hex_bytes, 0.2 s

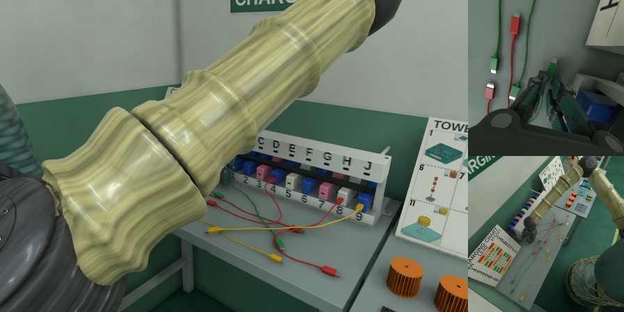R -27 399 903, -5 100 5, 64 0 77, 12. Base. Camera 435, 1 34 94, 100 -2 0

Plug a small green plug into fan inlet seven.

75C7D36787D98029DAED6800800800
